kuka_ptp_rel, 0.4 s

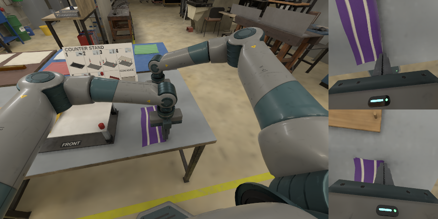R joints 100 28 -116 87 -80 69 64, 670 -172 22, 0 0 -100, -15 -99 0, 2. L joints 89 -2 -99 103 -93 82 96, 448 -137 20, 0 1 -100, -16 -99 0, 2. Torso joints 647. Base. Camera 133 -28 554, 66 -22 -72, -31 -95 0

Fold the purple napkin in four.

R: PTP_REL {A1 -0.07, A2 -0.03, A3 -0.07, A4 -0.17, A5 0.06, A6 0.25, A7 -0.20}
R: GRIP(0.6)
L: PTP_REL {A1 -0.02, A2 -0.19, A3 0.01, A4 -0.23, A5 0.03, A6 0.02, A7 -0.04}
L: GRIP(3.6)
